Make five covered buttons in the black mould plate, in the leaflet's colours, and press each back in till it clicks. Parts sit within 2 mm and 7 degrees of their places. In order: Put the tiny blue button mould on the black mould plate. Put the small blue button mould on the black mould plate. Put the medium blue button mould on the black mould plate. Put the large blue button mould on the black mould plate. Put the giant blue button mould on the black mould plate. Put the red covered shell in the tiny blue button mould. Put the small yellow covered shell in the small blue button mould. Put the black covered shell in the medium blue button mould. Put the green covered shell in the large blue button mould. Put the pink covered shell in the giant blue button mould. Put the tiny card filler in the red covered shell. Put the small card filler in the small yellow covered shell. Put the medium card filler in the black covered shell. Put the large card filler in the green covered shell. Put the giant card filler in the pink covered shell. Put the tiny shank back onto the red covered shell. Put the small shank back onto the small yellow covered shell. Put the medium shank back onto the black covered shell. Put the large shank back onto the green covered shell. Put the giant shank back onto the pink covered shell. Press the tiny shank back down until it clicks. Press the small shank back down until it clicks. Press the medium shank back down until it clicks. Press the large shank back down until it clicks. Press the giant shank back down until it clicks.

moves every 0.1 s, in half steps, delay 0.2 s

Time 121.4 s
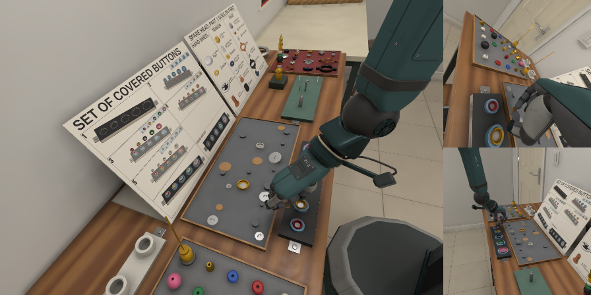C543 R523607316491599512406495467001t517534606i518558608m506544567e576471327

R513508475
R507508486
R502506495500498500500
hold
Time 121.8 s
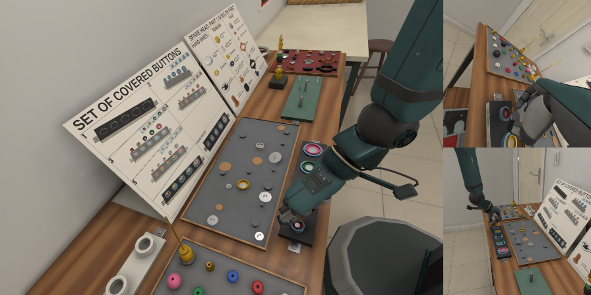C543 R527609309491599511407495463001t517534606i518558608m506544567e577472322

hold
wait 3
R499508503
R498518505502500499500
R500520504
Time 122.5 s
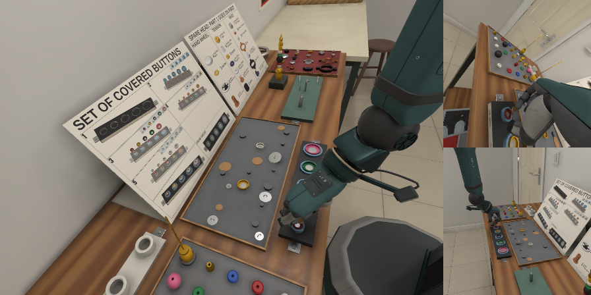C543 R527609309491599511407495462001t517534606i518558608m506544567e577472322

R501516502502498499500
R500510500
Rm500500499
Rt500501500i500499500
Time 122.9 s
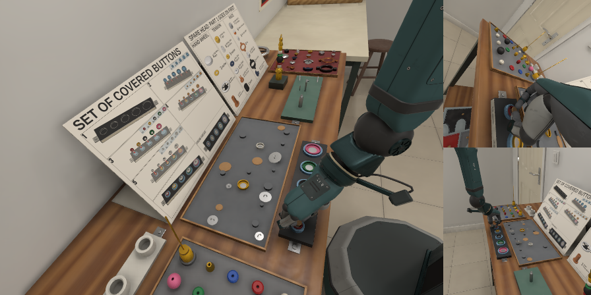C543 R527613310491599512408496462001t517534606i518558608m506544567e575475322

Rt500499500i500501500m500500501
Rt500496502i500504500m500500501
Rt500496500
R500498500t500498500i499504500m500500503
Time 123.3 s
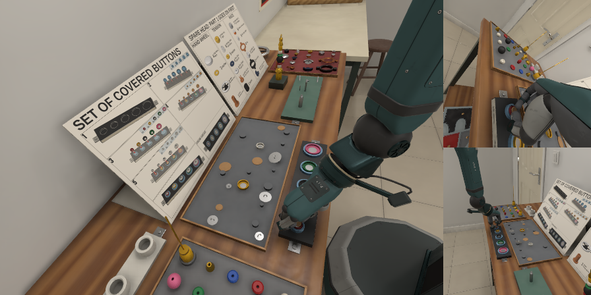C543 R527613310491599512408496462002t517534606i518558608m506544567e574476322

Rm500500504
Rm500500504
hold
Rm500500502
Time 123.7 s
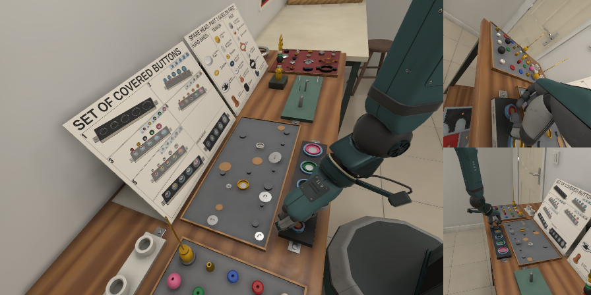C543 R527613310491599512408496462007t517531606i518563608m506543570e574476322

R500494500m500500502
R498484501m500500502
R489476505498504501500
R474472511498508501500t500498500i500501500
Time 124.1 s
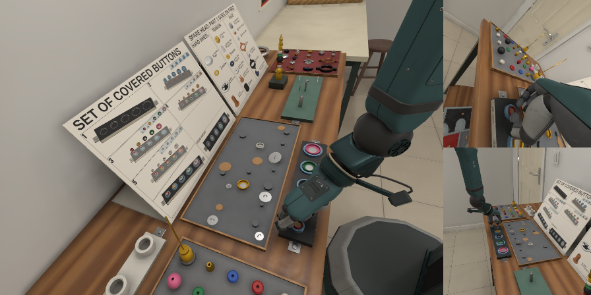C543 R527613310491599512408496462007t517531606i518563608m506543573e575475322

R454480519496512500500
R436488524495516498500
R422494531492520497500
R414498534490520498500
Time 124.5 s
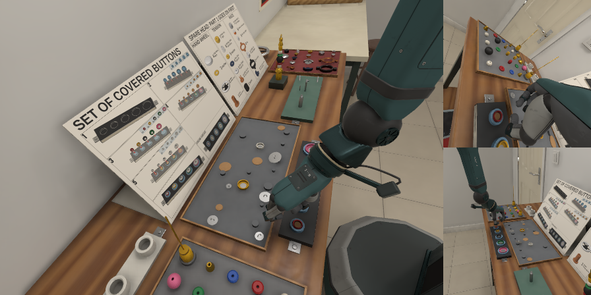C543 R520608312492599510405496468009t517530606i518564608m506543574e576472324

R411500535491522499500
R411500535491520499500
R421500533493518499500
R432502529494514500500
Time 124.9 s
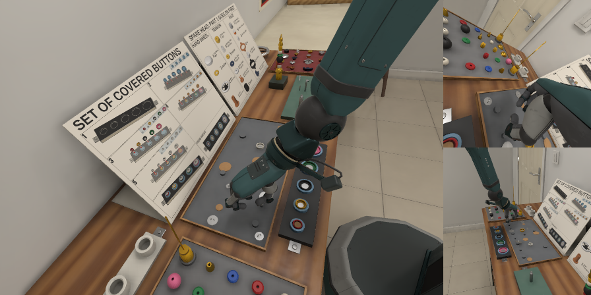C543 R502608319495600505402496483010t517529606i518564608m506543574e572477328

R446506522494512500500
R459512517496510502500
R475516513498506501500
R488516507
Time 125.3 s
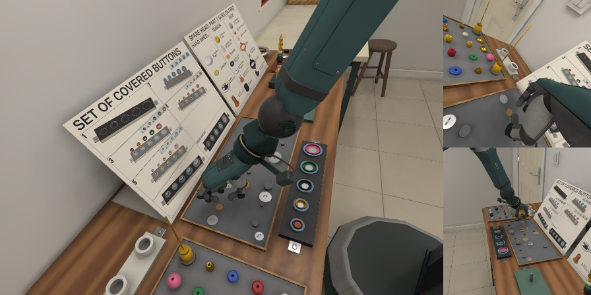C543 R488609324497600501400497493010t517529606i518564608m506543574e568483332

R495512504
R498506501
hold
hold
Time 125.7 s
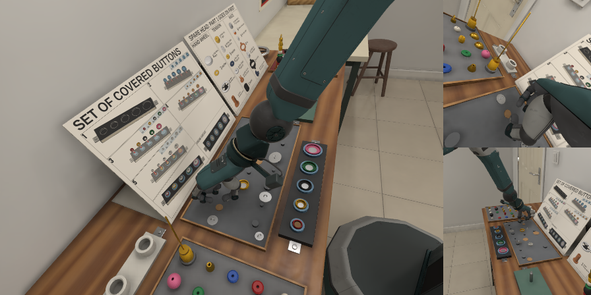C543 R486612325496600500400496495010t517529606i518564608m506543574e566488333

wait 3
R500506500
R501514497
R501522497500500500500
R501524497
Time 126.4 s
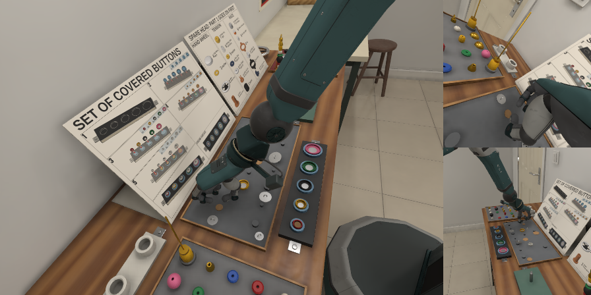C543 R486612325496600500400496495010t517529606i518564608m506543574e566488333

R502520499
R500514500
R500508500
R500504500
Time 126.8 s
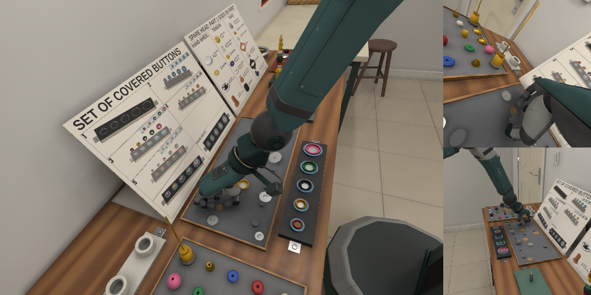C543 R486617324496600500400496495010t517529606i518564608m506543574e565492332

R500504500t500505500i500495500
hold
Ri501495500
Rt500501500
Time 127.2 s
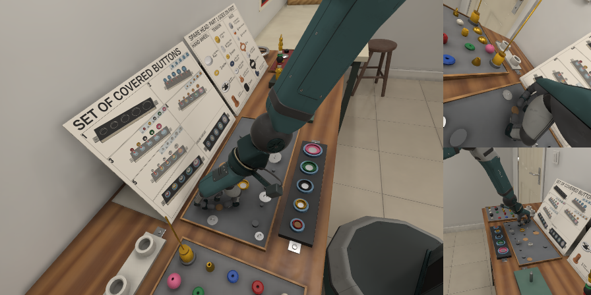C543 R486618324496600500400496495008t517530606i518563608m506543574e565493332

Rt500499499i500498499
Rt500500499i500497498m500500497
Rt501502499
Rm500500497
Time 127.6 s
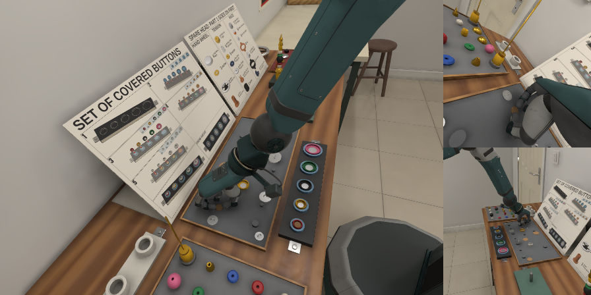C543 R485618324496600500400496495005t517532606i518560608m506543574e565493332

Rm500500497
hold
Rm500500497
hold
R500498500
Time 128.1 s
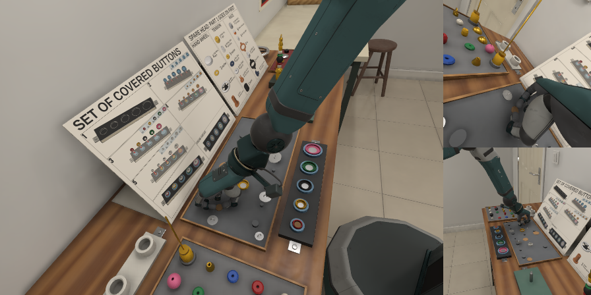C543 R486618324496600500400496495004t518533606i518561607m506543569e565493332

R500490500
R503478501
R507468501
R519462499
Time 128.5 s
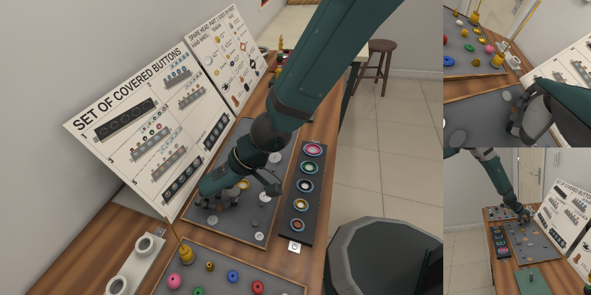C543 R486616324496600500400496495004t518533606i518560607m506543567e565492332

R533462497
R555472497500498500500
R572484496
R586494492
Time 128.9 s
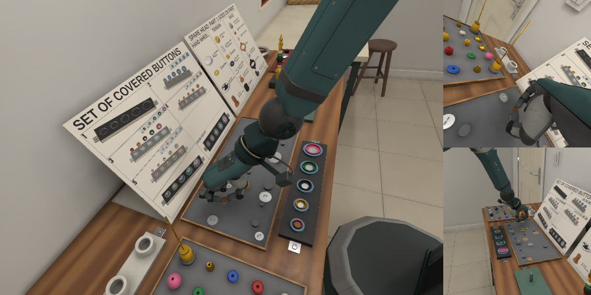C543 R491609324496600500400496494004t518533606i518560607m506543567e568484332

R592498492499498498500
R595500493499496498500
R593500494
R584502493500496500500
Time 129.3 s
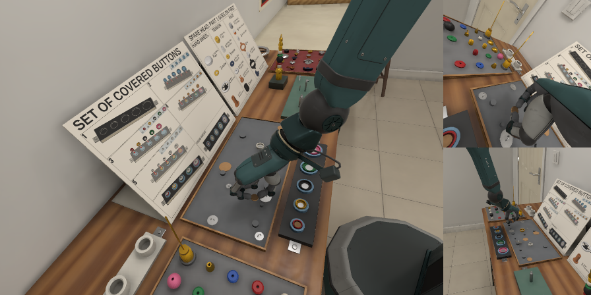C543 R509607323496600499400496493004t518533606i518560607m506543567e573476331

R573502493
R559504495499498498500
R546504496499498498500
R532506498
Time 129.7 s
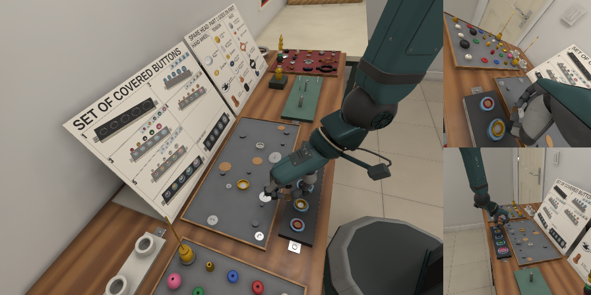C543 R526608321495600499401495491004t518533606i518560607m506543567e576471330

R521508498
R510508498
R504506498
hold
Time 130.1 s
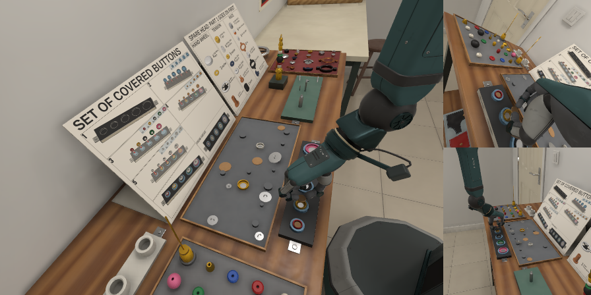C543 R532609321496600499401496490004t518533606i518560607m506543567e577471329

hold
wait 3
R499508503
R499518503502498499500
R501520502
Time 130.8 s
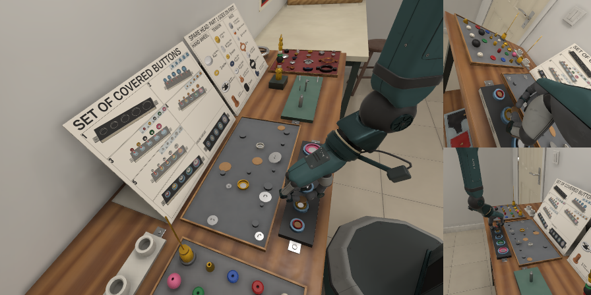C543 R532610321496600499401496490004t518533606i518560607m506543567e576471329

R500516500501498502500
R500510500t499502499i501496499m500501499
Rt499501499i500497499
Ri500499500m500499500
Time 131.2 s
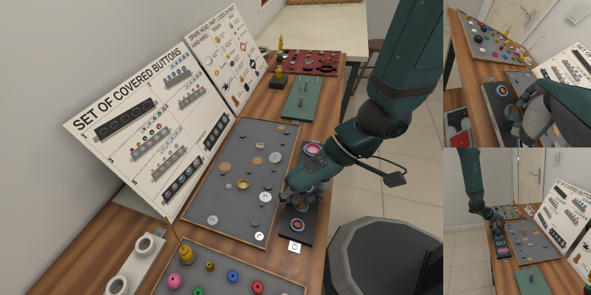C543 R532614321496600500401496489004t518533606i518560607m506543567e574474329

Rt501499500i500501500m500499501
Rt501496500i500504499
Rt501496501
Rt500498500m500500503
